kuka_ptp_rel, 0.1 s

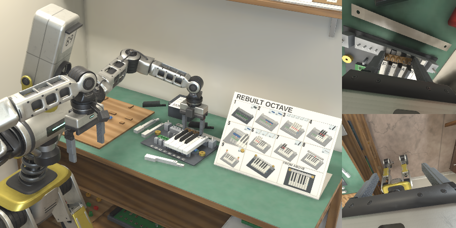R joints 140 35 -99 106 -46 99 -109, 322 -113 341, 0 0 -100, 0 -100 0, 110. L joints 47 103 -65 88 100 -74 76, 284 605 55, 0 0 -100, 100 0 0, 71. Torso joints 406. Base. Camera 1094 -970 1033, -45 77 -46, 86 51 2

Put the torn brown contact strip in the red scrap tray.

L: PTP_REL {A1 0.01, A2 0.05, A3 -0.03, A4 0.06, A5 0.02, A6 0.15, A7 0.05}
L: GRIP(68.3)
